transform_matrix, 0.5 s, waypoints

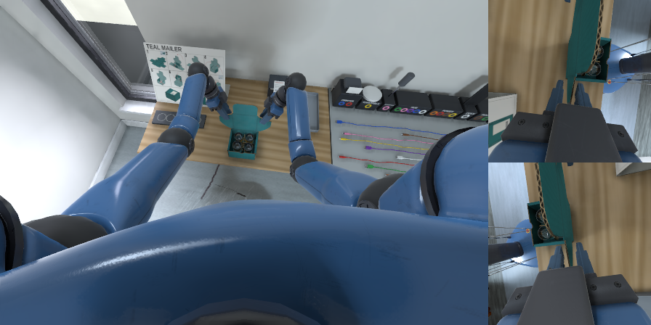R 575 -158 962, 2 44 -90, 98 -20 -7, 26. L 619 8 962, -21 -38 -90, -94 33 8, 26. Base. Camera 87 -7 1667, 37 -5 -93, -12 -99 0
right matrix: 0.210 0.978 0.021 0.575 0.878 -0.198 0.435 -0.158 0.430 -0.073 -0.900 0.962; gripper: 0.026
left matrix: -0.269 -0.941 -0.207 0.619 -0.862 0.331 -0.383 0.008 0.429 0.076 -0.900 0.962; gripper: 0.026
base: 0.000 0.000 0.000

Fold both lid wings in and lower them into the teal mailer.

right matrix: 0.210 0.978 0.021 0.575 0.879 -0.198 0.433 -0.159 0.428 -0.073 -0.901 0.962; gripper: 0.010
left matrix: -0.269 -0.941 -0.206 0.620 -0.863 0.331 -0.383 0.008 0.428 0.075 -0.901 0.962; gripper: 0.009
